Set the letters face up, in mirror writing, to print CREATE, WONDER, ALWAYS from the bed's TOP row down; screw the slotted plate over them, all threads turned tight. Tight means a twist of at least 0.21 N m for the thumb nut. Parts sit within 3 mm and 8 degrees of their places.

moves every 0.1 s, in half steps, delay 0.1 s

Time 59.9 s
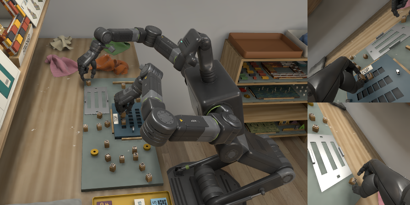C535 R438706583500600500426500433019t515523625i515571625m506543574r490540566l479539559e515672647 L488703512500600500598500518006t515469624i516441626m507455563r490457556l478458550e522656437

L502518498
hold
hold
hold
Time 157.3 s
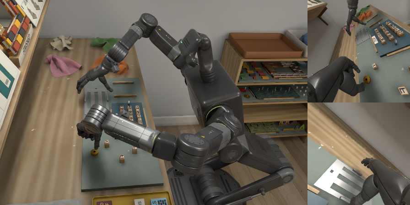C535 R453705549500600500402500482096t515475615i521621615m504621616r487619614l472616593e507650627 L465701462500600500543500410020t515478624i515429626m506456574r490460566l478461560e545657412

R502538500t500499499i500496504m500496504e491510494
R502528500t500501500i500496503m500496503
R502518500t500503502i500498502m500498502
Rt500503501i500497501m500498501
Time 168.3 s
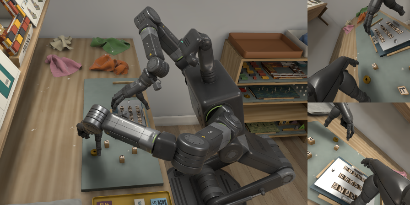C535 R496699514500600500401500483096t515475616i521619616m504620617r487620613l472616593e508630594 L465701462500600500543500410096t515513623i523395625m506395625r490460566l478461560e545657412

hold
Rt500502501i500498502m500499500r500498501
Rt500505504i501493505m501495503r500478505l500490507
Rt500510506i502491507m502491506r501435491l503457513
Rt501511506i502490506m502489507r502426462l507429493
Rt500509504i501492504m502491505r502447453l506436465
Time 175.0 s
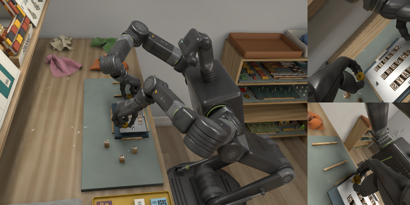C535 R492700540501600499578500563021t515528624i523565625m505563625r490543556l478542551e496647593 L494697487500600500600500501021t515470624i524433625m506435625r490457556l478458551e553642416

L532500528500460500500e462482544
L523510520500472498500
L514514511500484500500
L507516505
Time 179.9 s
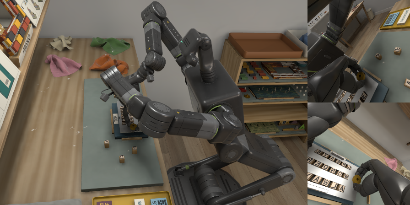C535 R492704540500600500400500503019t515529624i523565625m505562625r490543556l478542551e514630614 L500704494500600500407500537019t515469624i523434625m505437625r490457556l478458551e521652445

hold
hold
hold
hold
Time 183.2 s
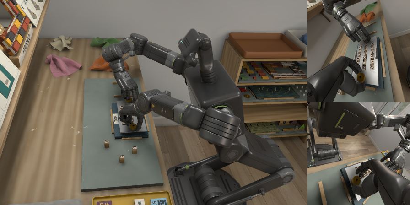C535 R493704539500600500577500436034t515522624i524571626m506572625r490540566l479539559e496675622 L500704493500600500571500429035t515478624i523428625m506428625r490459566l478461559e564632418

R500498500502416500500 L502498500500428500500e488484520
R500498498502408500500e475492422 L500496500500422500500e475486528
R500498500500398502500e481474422 L502498500500414502500e456494531
R502498500500390502500e497428426 L500498500500408500500e433504537
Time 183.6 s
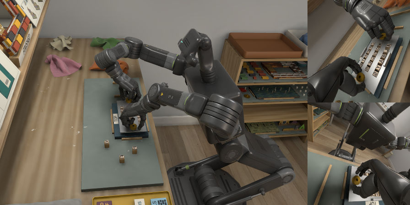C535 R492704539500600500599500489034t515522624i524571626m506572625r490540566l479539559e490674608 L500704493501600500596499471035t515478624i523428625m506428625r490459566l478461559e563627423

R502498500500398500500e511400437 L500498502500416502500e427512536
R502500502502418500500e519404451 L502500502500436500500e434518529
R502502502500450500500e515442470 L502502502500464500500
R502498500500478500500 L502500500500486500500e483508507
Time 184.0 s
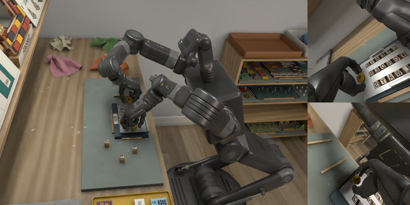C535 R492704539500600500584500555034t515522624i524571626m506572625r490540566l479539559e492657595 L500704493500600500597500526035t515478624i523428625m506428625r490459566l478461559e550629429

L502498500500496500500
hold
hold
R502500502t500504500i500495500m500496500e504492501 L502498502500502500500t500497500i500504500m500504500e493508495
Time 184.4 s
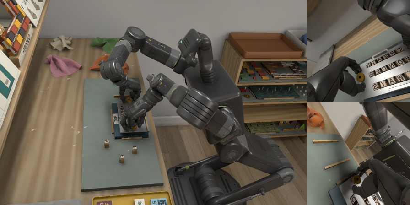C535 R492704539500600500578500563034t515522624i524571626m506572625r490540566l479539559e493654594 L500704493500600500595500533035t515478624i523428625m506428625r490459566l478461559e548630430

Rt500505500i500494500m500495500e506486501 L502500502t500496500i500505500m500505500e489514492
R502500502500502500500t500505500i500494500m500495500 L502500500500502500500i500505500m500505500e488518490
R502498500500504500500t500505500i500494500m500495500e504488499 L502500500500502500500t500496500i500505500m500505500e488520490
R502498500t500499500i500494500m500495500e504490499 Li500505500m500505500e490518490
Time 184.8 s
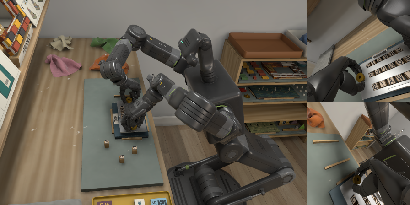C535 R492704539500600500578500562026t515526625i524566626m506567625r490540566l479539559e494652594 L500704493500600500595500532027t515475624i523433625m506433625r490459566l478461559e547632429

R502498500500506500500t500499500i500499500m500495500 L502500500500504500500t500501500i500505500m500505500e490522488
R502500500500524500500t501508498i499495498m500497498 L502500500500516500500t501495499i500503499m500503499e492532474
R500500500500548502500t502523493i498489496m500493496r500501498l500501498 L502500500500534500500t502481495i499509497m500508496r500500498l501500498
R500498500498580502500t504533487i497483494m499487493r500500497l501500497 L502498500500560500500t503469489i498514495m499513493r500500497
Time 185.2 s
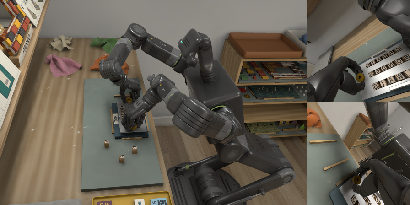C535 R492704539500600501583499556024t515526625i524564626m506564626r490540566l479539559e494651594 L500704493500600500596500527024t515475624i524436626m506436626r490459566l478461559e545636426

R502498502498604500500t505534486i497482493m499485493l501500497 L504498503500584500500t503467487i498516494m499514493l501500497
R504496503498616500500t505532487i497481493r500500497l501500498e520502581 L502498502500596500500t503467487i498517494m499515493r500500497
R504496501500616500500r500500497l500500498e523516589 L502496500500598500500r500500497l501500498
R504496501500614500500l500500498 L502496500502596502500l501500498
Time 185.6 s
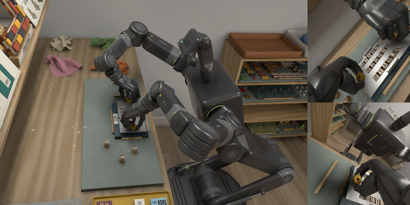C535 R492705539500600500600500494020t514529624i524564626m506564625r490540563l479539556e496652607 L500704493501600500597499476020t515472624i524436625m505438625r490460563l479461557e551648413

R504496501498612500500r500500497l500500498 L502498502502594500500i497518494r500500497l500500498
R504496501500606502500 L502496502500594500500e481572480
R504496501500602500500t506533486r500501497l500501498 L502496502500598502500m500514494r500499497l500500498e458590495
R502496500500600500500 L502498500500602502500
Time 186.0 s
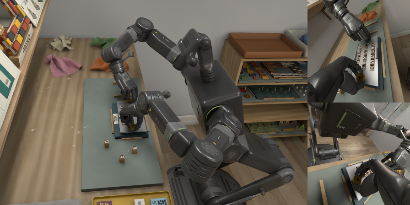C535 R492705539500600501567501426020t513528624i525563625m506563624r490540559l479539554e504654625 L500704493501600500562499422020t515472624i525437625m505438625r490460560l479461554e553661406

R502496500500604502500e563458548 L504498501500606500500
R504498501498606502500t507533486r499501498l500501499e568440528 L504498501500608500500i496518493r499499498l500499498
R504496499498600502500 L504498501500610500500
R502496498500592500500 L502498500500608500500
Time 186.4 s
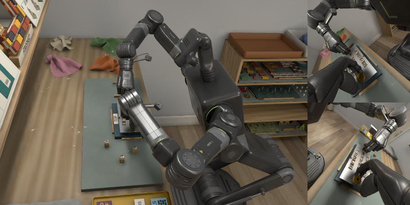C535 R492705540500600500501500400020t513529624i525563625m506563624r490541557l479540552e516645635 L500704493500600500495500400019t515472624i525437626m506438625r490459558l479460553e542672410

R502496498502582500500t508533486r500502499l500501499e548420468 L502498498500608500500e427510568
R504498499502572500500e525452472 L502498498500602502500r500498499l500499499e437496568
R504498499502570502500e505474474 L502498498500598502500
R502498498502574502500e491482470 L502498498500596502500
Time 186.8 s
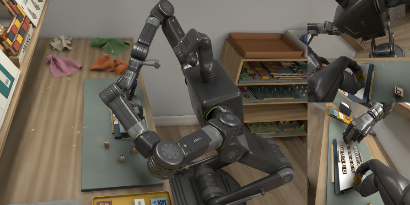C535 R492705540501600500446501416020t513529624i525563625m506563625r490543556l478542551e526632632 L500704493500600500429500429020t515472624i524436626m506438625r490458556l478459551e528675422

R502498498502580502500e477484459 L502498498500598500500e460472566
R500498498502594500500e457490442 L502498498498604502500e474426567
R500496498502604500500e441496423 L500498500498606502500e494382568
R501496496502596502500e435506419 L500498498500594500500e505386564
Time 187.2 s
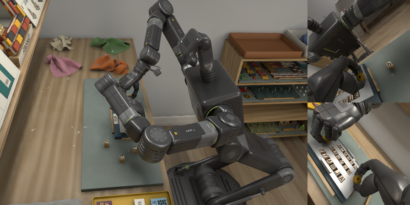C535 R492705540501600499410501456020t514529624i525564626m506563625r490543556l478542551e523629625 L500704494500600500400500491019t515472624i524436626m506438625r490457556l478459550e520668435

R501496496502574502500e443516433 L500498498500572500500e510418548
R501496496502544502500 L500498498500542500500
R500496498502518500500
Le501494504
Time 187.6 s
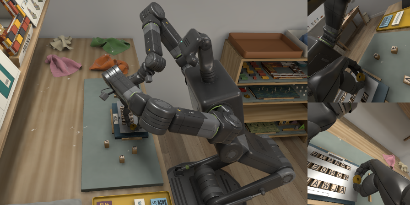C535 R492705540500600499400500508020t514529624i525564626m506563624r490543556l478542551e513631613 L500704493500600499409501542019t515472624i524436626m506438625r490457556l478459550e521651445

hold
hold
hold
Rt504517495i498490497m500493498e488510498 L500496498502500502500t502483495i498510497m500507497
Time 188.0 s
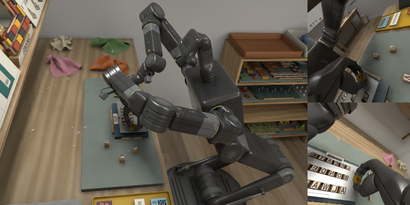C535 R492705540500600499400500509020t514529624i525564626m506563624r490543556l478542551e513631612 L500704493501600499410501543019t515472624i524436626m506438625r490457556l478459550e521650446

R501496496502502500500t500501500i500500501m500499500e482514499 Lt501500500i500501500m500501500
Rt500499500i500501500m500501500e484514499 L500496498502502500500t500501500i500499500m500499500
R500496498500502500500t500499500i500502500m500501500e486518500 Lt500502500i500499500m500499500
R500494498500502500500t500499499i500502499m500502499e487516502 L500496498t500501500i500498500m500498500
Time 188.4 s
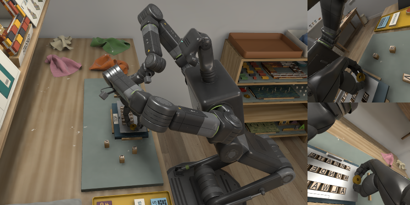C535 R492705539500600500400500510023t514527624i525565626m506565625r490543556l478542551e511633612 L500704493500600500410501544023t515474624i524435626m505436626r490457556l478459550e521650446

R500494498500498500500t501498499i500503499m500503499e485522505 L502494500500496502500t500502500i500498500m500498500
R502494498500474500500t501495500i500506500m500506500r500498504l500499503e487536530 L502494500500474502500t500505500i500494499m500493499r500502504l501502502
R502496500500446500500t502496500i499505500r500499504 L502496500500444500500t500504500i500495499m501493499r500501503l501502505
R504496503500416500500t501498501r500498507l501498506 L502496498500414500500t500502500i500497500m501495500r500502507l500501504e519500461
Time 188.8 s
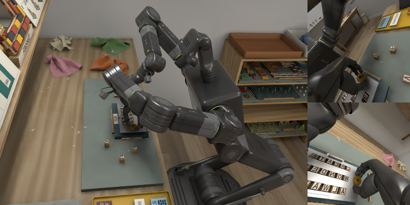C535 R492704539500600500400501504030t514524624i525568625m506568624r490543556l478542551e508637615 L500704493500600500408500539028t515476624i524432626m505433625r490457556l478459551e522650445

R504498501500398500500r500500504l500499503 L502498500500398500500m501499500r500500504l500501506e529494452
R504498501500392502500t500501500r500500504l500500503 L502496500500386502500r500500504
R502498500500398502500r500500502l500500502e518568568 L502498500502384500500m500501500r500500502l501500504e544514421
R502496498500408500500r500500502 L502496498502382500500r500500502l501500502e550542403
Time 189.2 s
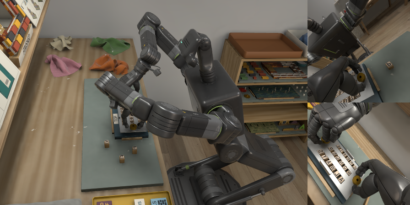C535 R492704539501600500418501443035t515521625i524572625m506571625r490541563l478540556e511651633 L500704494500600499404500473035t515478624i524428626m506428625r490458562l478461557e527649436

R502496498498414500500 L505498497502382500500e555546406
R502500498500414500500r500499501l501500501e482562509 L505500497500382500500r500501501
R500498500500406500500r500499501 L502498500500382502500r500501501
R502498500500394500500e456568474 L502498500500382502500e588468451
